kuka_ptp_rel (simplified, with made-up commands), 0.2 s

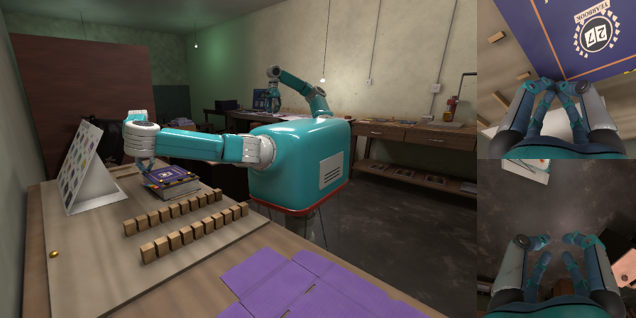R joints 110 76 -61 101 121 -115 86, 388 -293 273, 0 -1 -100, 89 -46 0, 28, tips 0 -21 123, 21 0 123, 0 21 124, -21 0 123. L joints 83 84 -68 90 -78 93 -135, 484 440 82, 0 -1 -100, -95 -32 0, 5, tips 0 8 121, 10 0 123, 0 -11 122, -10 0 122. Torso joints 328. Base. Camera -448 792 410, 69 -66 -30, -70 -72 -1

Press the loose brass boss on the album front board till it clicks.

R: PTP_REL {A1 -0.03, A2 0.14, A3 0.03, A4 0.11, A5 0.04, A6 0.03, A7 -0.02}
R: GRIP(28.2)
L: PTP_REL {A1 0.62, A2 0.03, A3 0.30, A4 -0.21, A5 0.21, A6 0.87, A7 0.03}
L: GRIP(9.5)
L: SET_thumb({thumb_x 0.0, thumb_y 3.1, thumb_z -0.1})
L: SET_index({index_x 5.1, index_y 0.0, index_z 1.0})
L: SET_middle({middle_x 0.0, middle_y -5.1, middle_z 1.0})
L: SET_ring({ring_x -4.6, ring_y 0.0, ring_z 0.9})
